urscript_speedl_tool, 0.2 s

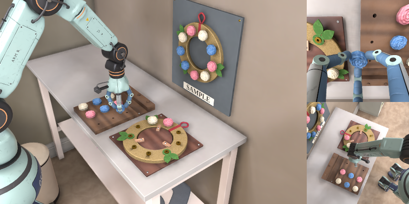R -152 715 1061, 0 100 0, -9 0 100, 34, tips 0 -25 146, 22 13 145, -22 13 146. Base. Camera 790, -1 55 84, 100 2 0

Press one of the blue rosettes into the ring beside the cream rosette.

speedl(in_tool([-0.145, -0.113, 0.000, 0.00, 0.00, 0.00]), a=5)
rq_move(221)
set_thumb([0.000, 0.000, 0.000])
set_index([0.000, 0.000, 0.000])
set_middle([0.000, 0.000, 0.000])
set_base([0.000, 0.000, 0.00])
